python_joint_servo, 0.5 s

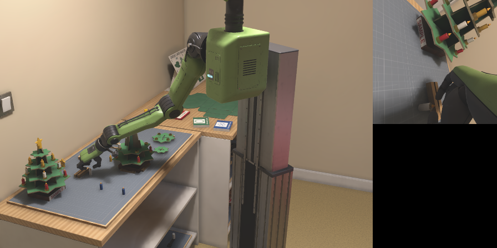R joints 7 29 63 -36 6, 478 -497 41, -7 -42 -90, 99 -16 0, 13, tips 17 27 106, 18 67 108, 6 44 74, -10 40 65. Torso joints 880. Base. Camera 903 1184 949, -45 -81 -38, -87 49 -1
arm.servo_j([0.114, 0.510, 1.098, -0.627, 0.111])
arm.gripper.move(0.013)
arm.move_thumb(0.017, 0.027, 0.106)
arm.move_index(0.018, 0.067, 0.108)
arm.move_middle(0.006, 0.044, 0.074)
arm.move_ring(-0.010, 0.040, 0.065)
torso.move(0.880)
base.move(0.000, 0.000, 0.000)

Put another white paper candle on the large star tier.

arm.servo_j([0.145, 0.490, 1.003, -0.554, 0.081])
